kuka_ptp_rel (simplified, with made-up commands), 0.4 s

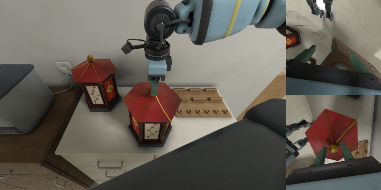R joints 134 43 -112 115 -69 82 -1, 396 -191 284, 1 0 -100, 92 -39 0, 46. L joints 124 56 -75 132 -56 105 -97, 270 226 371, 0 0 -100, 0 100 0, 110. Torso joints 502. Base. Head -23 46. Camera 109 -31 578, 64 -27 -72, -39 -92 0

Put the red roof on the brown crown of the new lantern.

R: PTP_REL {A1 6.09, A2 3.42, A3 1.81, A4 -0.18, A5 5.61, A6 6.00, A7 -2.70}
R: GRIP(58.2)
L: PTP_REL {A1 -0.15, A2 -0.14, A3 -0.13, A4 -0.04, A5 -0.11, A6 -0.08, A7 0.04}
